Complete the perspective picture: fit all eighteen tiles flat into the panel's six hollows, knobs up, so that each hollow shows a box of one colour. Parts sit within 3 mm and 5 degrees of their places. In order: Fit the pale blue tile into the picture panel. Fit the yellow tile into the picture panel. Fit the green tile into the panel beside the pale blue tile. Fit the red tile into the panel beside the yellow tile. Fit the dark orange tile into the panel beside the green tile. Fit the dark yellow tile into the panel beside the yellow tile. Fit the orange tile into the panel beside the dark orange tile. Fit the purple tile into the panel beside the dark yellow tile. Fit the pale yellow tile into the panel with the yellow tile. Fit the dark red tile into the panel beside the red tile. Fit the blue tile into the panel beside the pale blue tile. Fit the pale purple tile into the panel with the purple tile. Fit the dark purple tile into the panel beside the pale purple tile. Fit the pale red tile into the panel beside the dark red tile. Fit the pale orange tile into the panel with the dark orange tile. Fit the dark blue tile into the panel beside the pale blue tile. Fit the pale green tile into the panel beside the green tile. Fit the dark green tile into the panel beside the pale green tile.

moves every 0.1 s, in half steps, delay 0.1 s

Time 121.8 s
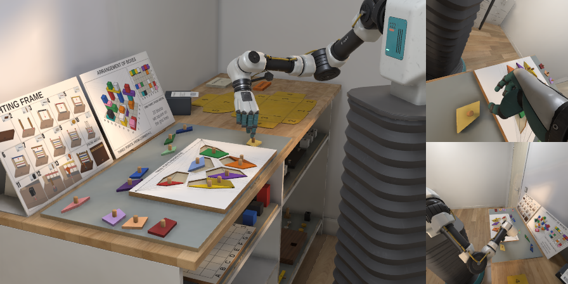C520 R535654707499600500520500402017t515524624i515570626m506544574r490540566l479539560e604603748

R515516542502496499500
R508514520
R502508508
R501500502500500500500
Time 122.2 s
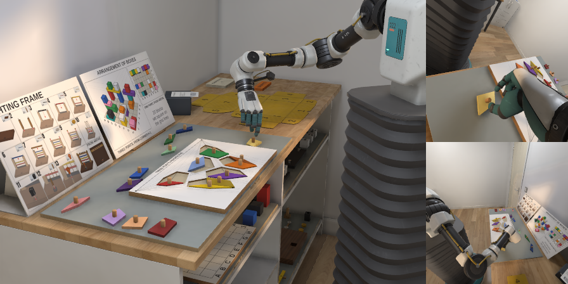C520 R539658717500600500524500403017t515524624i515570626m506544574r490540566l479539560e606596754

hold
R501496498
R501508498t500505500i500494500
R499526498
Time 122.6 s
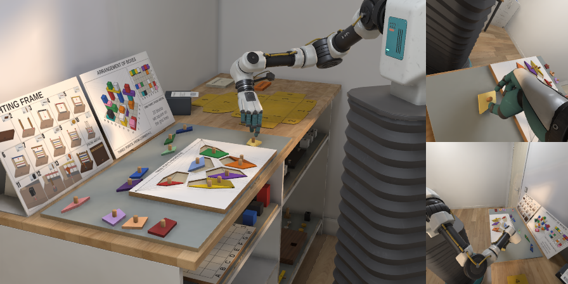C520 R539658717500600500524500403017t515524624i515570626m506544574r490540566l479539560e606596754

R499534498t500505500i500494500
R499528496t500504500i500494500
R499514498t500504500
Rt500504500
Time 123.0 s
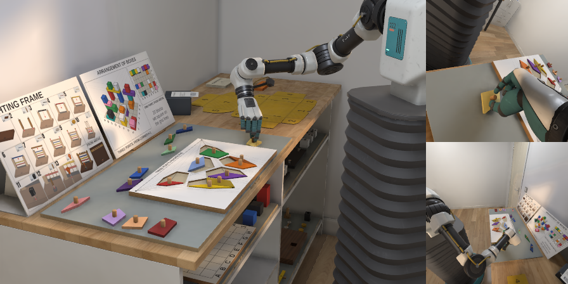C520 R539664717500600500523500403008t515530624i515562626m507544574r490540566l479539560e607602750

R501498498t500504499i501495498m500500499
Rt500503500i500498500m500499500
Rt500503499i501496499
Rt500507498i501492498m500500497r500500497l500500498
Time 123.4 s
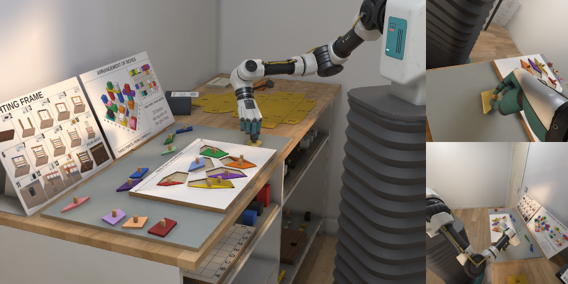C520 R539665717500600500524500403002t515534624i516558625m507544574r490540566l479539560e607603749

Rm500500497
R502494499t501508498i501492498m500500497r500500497l501500497
R502480499m500500497r500500497
R499464496m500500497r500500497l501501498
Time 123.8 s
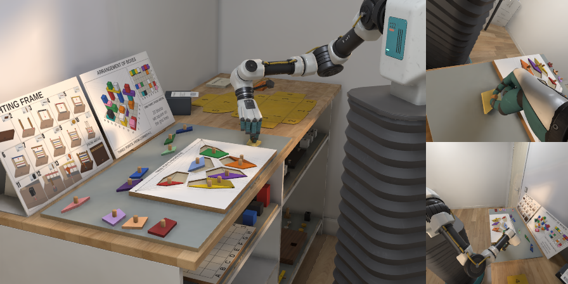C520 R539665717500600500524500403001t515534624i516557625m507543571r490540563l479539557e607602750

R495452489500502500500i501492497m500500497r500500497l500500498
R492450480498504501500
R479456458498510499500t501506498i501493497m500500497r500501497l500500498
R466464435496516499500t501507498m500500497l500501498
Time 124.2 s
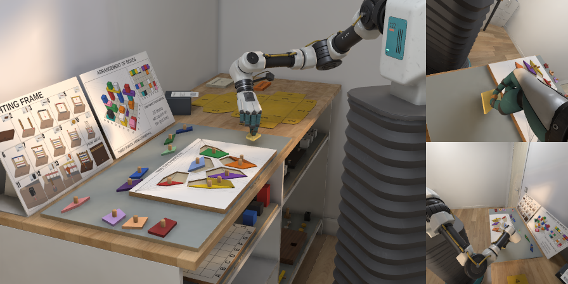C520 R538657716500600500522500403001t515535624i516557625m507544568r491540560l479539555e606597753

R455480413495522497500t501508498m500500497l500501498
R450490402495524497500i501493498m500501498r499501499
R448496399494526500500m500501498r499501499l500501499
R448498399494526500500l500501499
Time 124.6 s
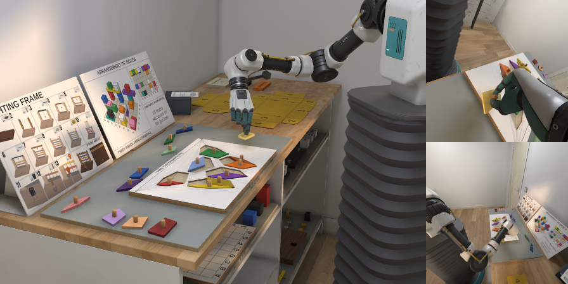C520 R529652700501600496508496400001t515535624i516557625m507544564r490541557l479540552e601608742

R449498400494526500500
R449498400494526502500i501492497r500501499
R450498402496526501500
R449498400494526502500
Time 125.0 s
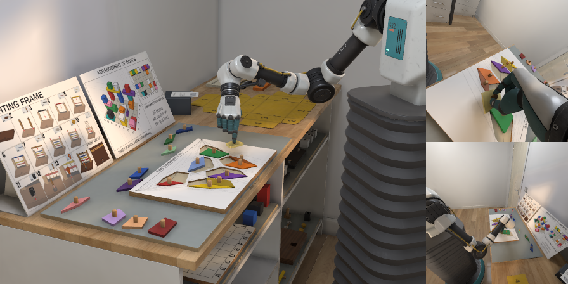C520 R518652679501600492490492401001t515535624i516557625m507545563r490542557l478541552e594620721

R448496399494526502500
R449496400494526502500
R452496402494526502500
R452496402495526504500
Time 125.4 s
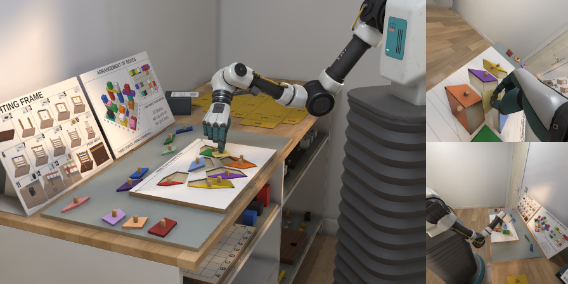C520 R507652659499599488472488405001t515535624i516557625m507545563r490542556l478541551e589624698

R451498400495526504500
R452496404495524504500
R458496415495522504500
R465498431497518503500
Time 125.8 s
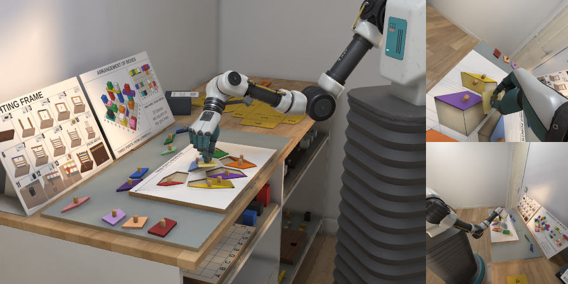C520 R497652638496599484455484412001t515535624i516557625m507545563r490542556l478541551e585621678

R478502454499514502500
R488506474499508502500
R497504489
R501500496
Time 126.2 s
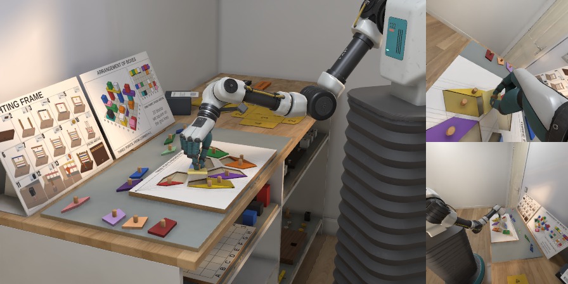C520 R491653627493598483447482417001t515535624i516557625m507545563r490542556l478541551e583618669

R503498497501500502500
hold
hold
R502496499
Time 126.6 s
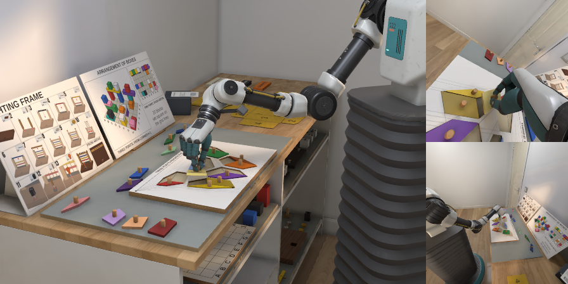C520 R490654627492598483447481417001t515535624i516557625m507545563r490542556l478541551e583618669

hold
R502496501
R502494501
hold
hold
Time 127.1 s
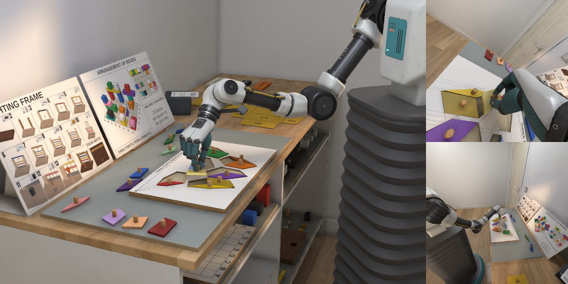C520 R490653627492598483447481417001t515535624i516557625m507545563r490542556l478541551e583618669

hold
R503514497502502499500
R503530497503504497500
R503532497
R502520499
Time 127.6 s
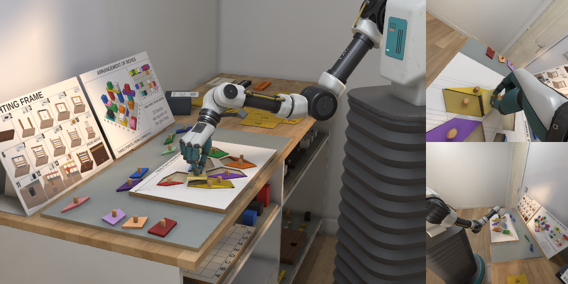C520 R491658627493598484445483418001t515535624i516557625m507545563r490542556l478541551e583618669

R505508503
R508502506
R505500503508500498500
R501502498515500493500
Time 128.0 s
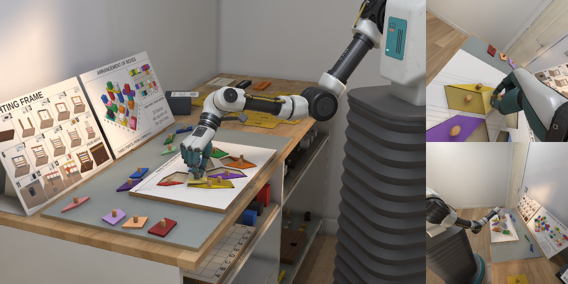C520 R491660628493599485445483418001t515535624i516557625m507545563r490542556l478541551e584619669

R499504490519500492500
R499506490519500492500
R500504494515500493500
R501500496
